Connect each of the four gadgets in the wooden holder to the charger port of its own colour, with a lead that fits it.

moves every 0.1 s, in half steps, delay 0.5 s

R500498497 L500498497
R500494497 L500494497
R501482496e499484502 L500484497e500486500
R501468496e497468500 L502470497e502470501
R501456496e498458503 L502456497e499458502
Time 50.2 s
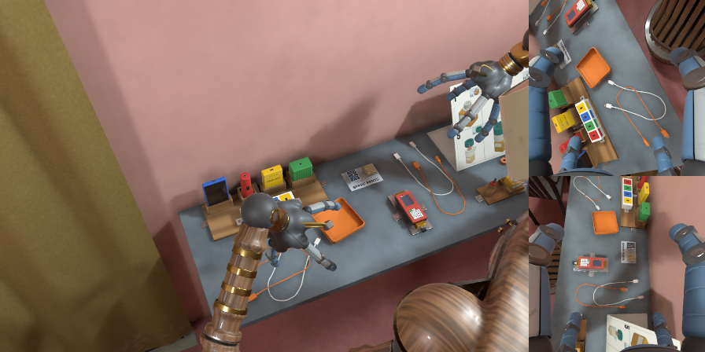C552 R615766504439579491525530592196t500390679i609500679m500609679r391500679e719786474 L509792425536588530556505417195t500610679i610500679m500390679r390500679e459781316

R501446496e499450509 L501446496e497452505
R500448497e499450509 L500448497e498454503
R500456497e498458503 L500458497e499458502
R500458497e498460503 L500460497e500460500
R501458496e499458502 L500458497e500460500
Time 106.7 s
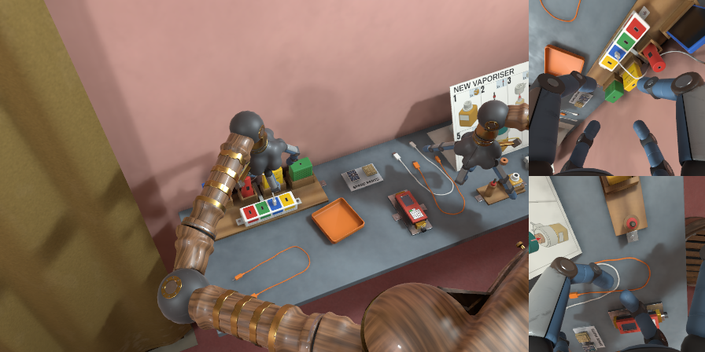C552 R639830496501600504434504425020t500480663i646500658m500519663r354500658e728731446 L490789481517594531404522484089t500555679i554500679m500446678r446500679e445738359

R501532496 L609522525507512493500e546524546
R500530497500502500500 L609520525506512492500e551522550
R500528497 L601520524506510492500e550522544
R500526497 L588516520506508495500e544518538
R498522496 L569512514505506496500e535512530
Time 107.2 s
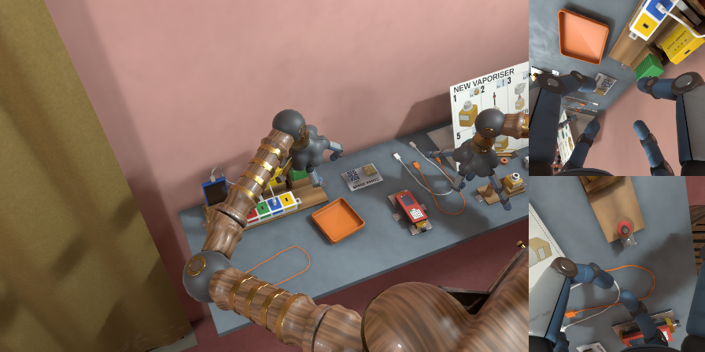C552 R640840496500600500426500433020t500480663i646500658m500519663r354500658e726738444 L522796489526591532404529496090t500555679i554500679m500445678r446500679e455745372

R498514496 L546508508505504496500
R500506497 L522502503
hold
hold
hold
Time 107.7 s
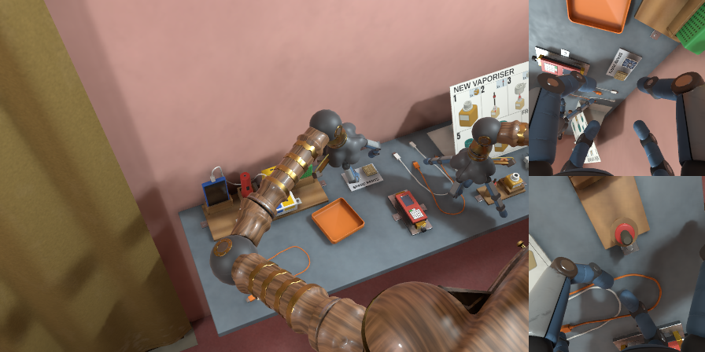C552 R640850496500600500425500434020t500480663i646500658m500519663r354500658e724744444 L551802496535588533406535507090t500555679i554500679m500445678r446500679e469750386

L500498497
hold
hold
R501498498
hold
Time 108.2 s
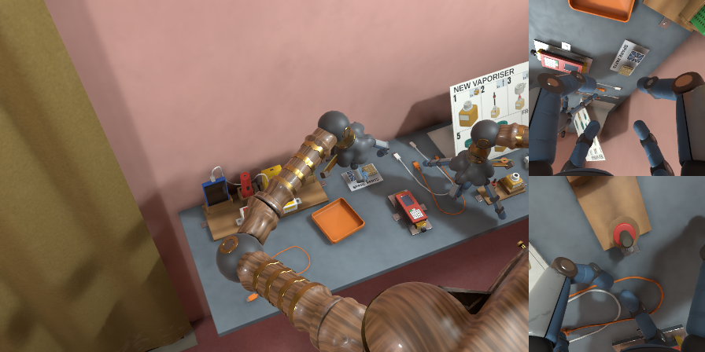C552 R640851496500600500425500434020t500480663i646500658m500519663r354500658e724745444 L554802497536587534407536508090t500555679i554500679m500445678r446500679e471751386

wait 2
R500500497
R501506498
R501508498
R500508497
R498510496
R498510496
R500508497
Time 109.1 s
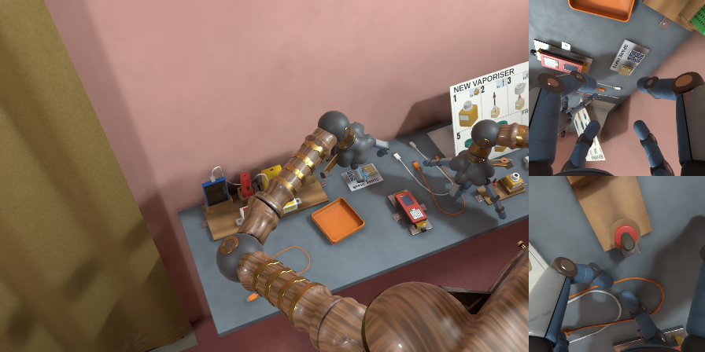C552 R640851496500600500425500434020t500480663i646500658m500519663r354500658e724745444 L554802497536587534407536508090t500555679i554500679m500445678r446500679e471751386

R500508497
R500510497
R500498497
Rt500499502m499501502
R501498498
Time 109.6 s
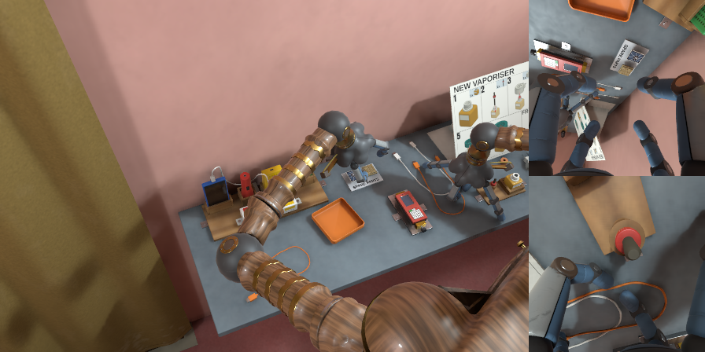C552 R640854496500600500425500434020t500480663i646500658m500519663r354500658e723747443 L554802497536587534407536508090t500555679i554500679m500445678r446500679e471751386

hold
hold
hold
Rt500503500m500497500
R500500497t500505500m500495500
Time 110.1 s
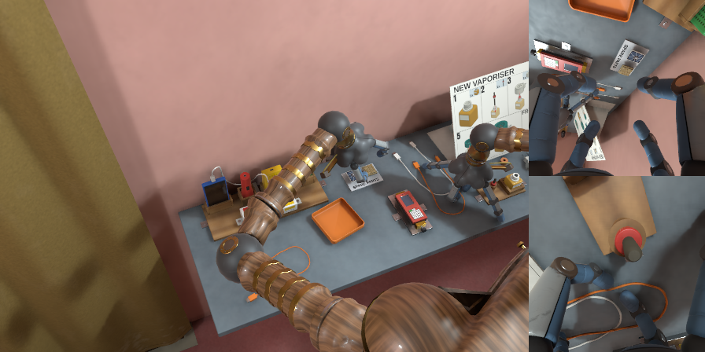C552 R640855496500600500425500434019t500480662i646500658m500519663r354500658e723747443 L554802497536587534407536508090t500555679i554500679m500445678r446500679e471751386

Rt500505500m500495500
Rt500505500m500495500
R500502497t500505500m500495500
Rt500505500m500495500
Rt500504501m500496501
Rt500504501m500496501
Rt500504500m500495501
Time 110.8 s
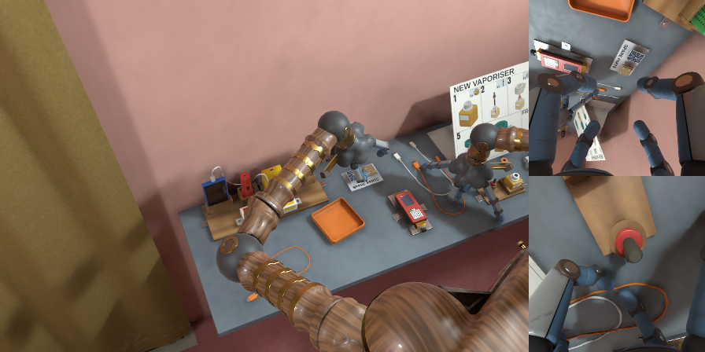C552 R640855496500600500425500434011t500485663i646500658m500515663r354500658e723747443 L554802497536587534407536508090t500555679i554500679m500445678r446500679e471751386

Rt500505501m500494502
R502502497t500501499m500498499
R502502497t500504496i497500502m500494495r502500501
Rt500507494i492500506m500490492r506500505
R500500497t500508495i492500506m500489493r509500507
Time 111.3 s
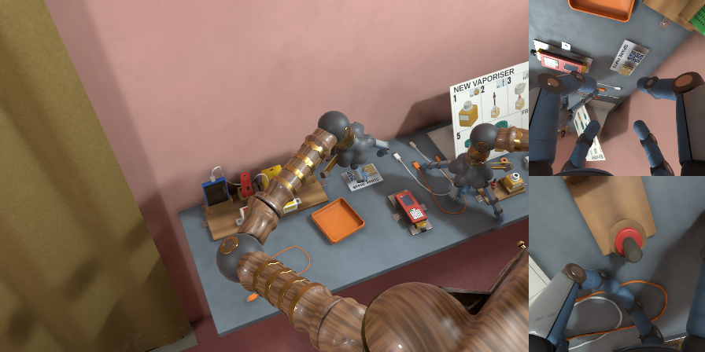C552 R640854496500600500425500434000t500492663i646500658m500509663r354500658e723747443 L554802497536587534407536508090t500555679i554500679m500445678r446500679e471751386

Ri492500506r508500506
Ri492500506r505500504
Ri492500505r504500503
Ri492500505m500489492r504500503
Ri492500505
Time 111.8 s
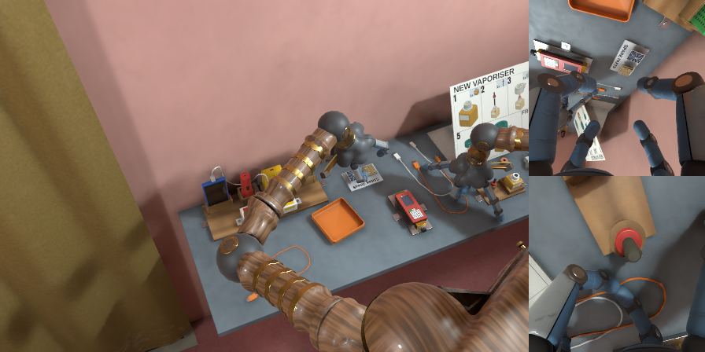C552 R640854496500600500425500434000t500493664i642500660m500508664r359500662e723747443 L554802497536587534407536508090t500555679i554500679m500445678r446500679e471751386

R498500499i492500505
R495484504r505500503
R488466511i492500505
R480444518500504500500i493500504
R476428524502510501500i494500504r505500503
R470418533504520505500i494500503r506500503
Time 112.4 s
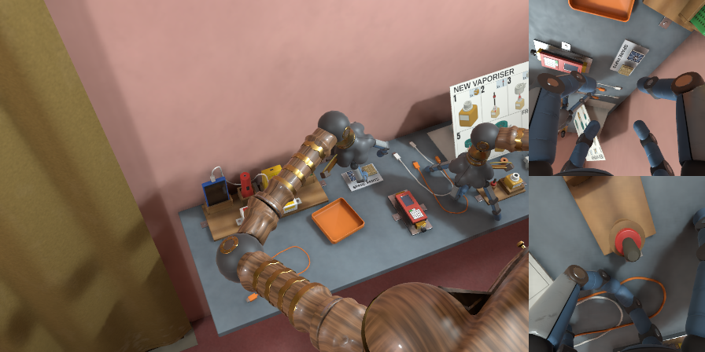C552 R641854496500600500425500434000t500493665i634500666m500508665r366500668e723747443 L554802497536587534407536508090t500555679i554500679m500445678r446500679e471751386

R467416538507532507500i494500503
R464418538509542511500i494500503r504500502
R459422537510548514500r505500502e490498510
R453422536509550516500i497500502
R444418534507550517500r504500502
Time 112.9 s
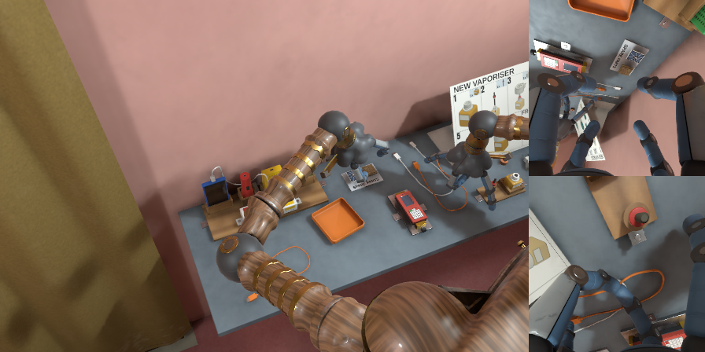C552 R637843501499600501423500437000t500493665i624500673m500508665r372500671e722742447 L554802497536587534407536508090t500555679i554500679m500445678r446500679e471751386

R439412535506550519500r503500501
R441404539505550521500e471498528
R455396547503550519500e476488527
R475394551502548521500e482486522
R488402545502544521500e491488513
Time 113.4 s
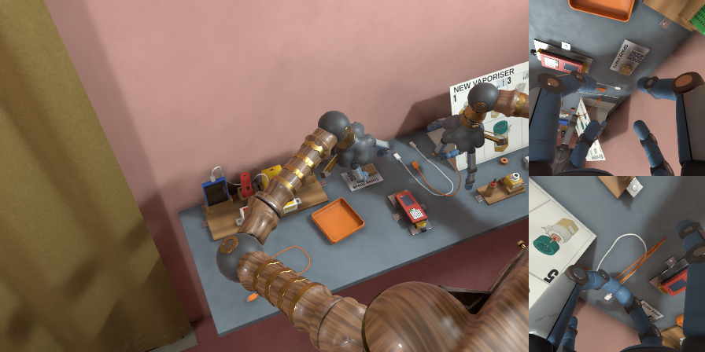C552 R626821512491599510404494472000t500493665i616500677m500508665r381500676e721740450 L554802497536587534407536508090t500555679i554500679m500445678r446500679e471751386

R497410537503540519500e496488509 L502498497
R497412525503532517500e495482511 L508502496
R493408514500524514500e494472515 L518506495
R491400506500514510500 L527510497
R492392497501502506500 L535514495
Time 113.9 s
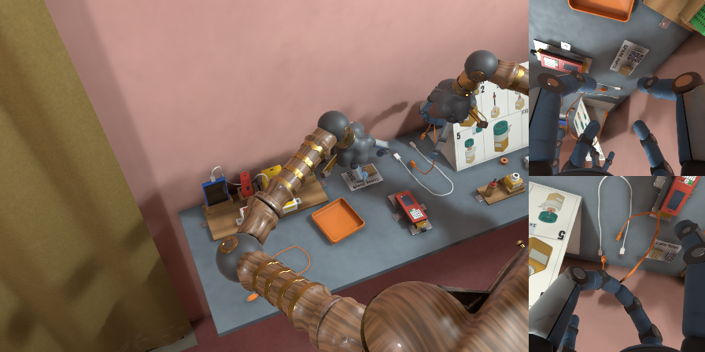C552 R612794525480596521405476519000t500493665i615500677m500508665r384500677e715739456 L554802497536587534407536508090t500555679i554500679m500445678r446500679e471751386

R493388485500490500500 L545518495
R494386477501482498500e496434519 L552520495
R493396471501478498500e496434517 L559524495
R493410468501476498500 L562524495
R492434470500474497500 L564526496
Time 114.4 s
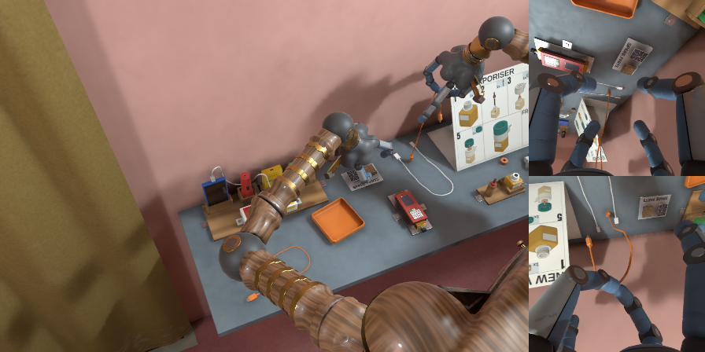C552 R611768533473592528418463544000t500493665i615500677m500508665r384500677e715732459 L558804497536587534407536508090t500555679i554500679m500445678r446500679e473752388

R493456471500474497500 L561526496
R493478471501474498500 L557524496e535506520
R495492469501476498500 L549518495503500500500
R495498469500478497500 L542514495
R495498472500480497500 L533512494
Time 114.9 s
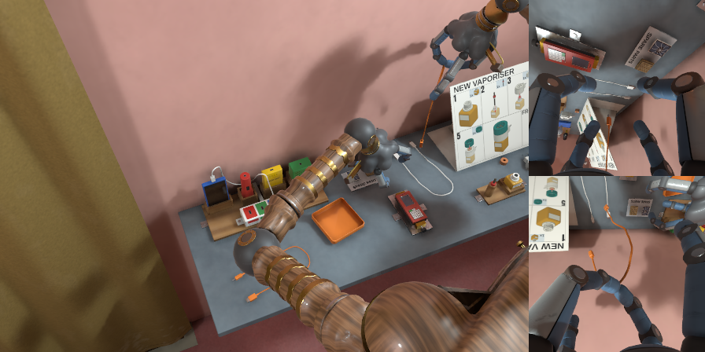C552 R609739527470592525412463530000t500493665i615500677m500508665r384500677e714715463 L573810497536587534407536508090t500555679i554500679m500445678r446500679e481756392

R495498479501484498500 L525508496
R498498486500490500500 L517506497
R499498492
hold
hold
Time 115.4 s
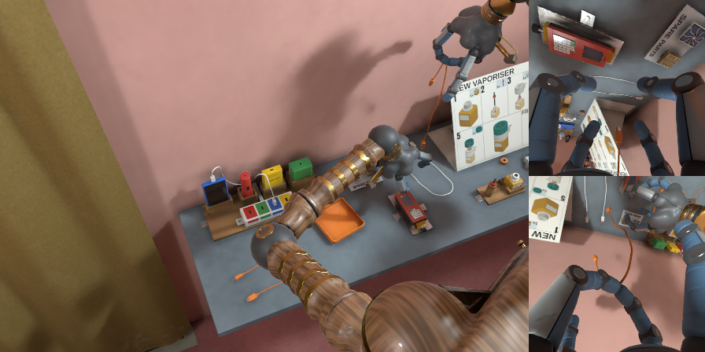C552 R608734519467593517407465508000t500493665i615500677m500508665r384500677e714713463 L588817496536587534407536508090t500555679i554500679m500445678r446500679e490759397

hold
hold
R499496494
R497496493
hold
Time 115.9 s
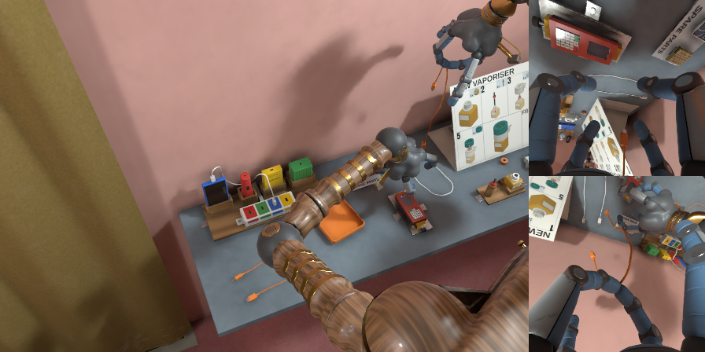C552 R607734517466593514406466500000t500493665i615500677m500508665r384500677e714714463 L592818496536586535407536508090t500555679i554500679m500445678r446500679e493759398

hold
hold
hold
hold
hold
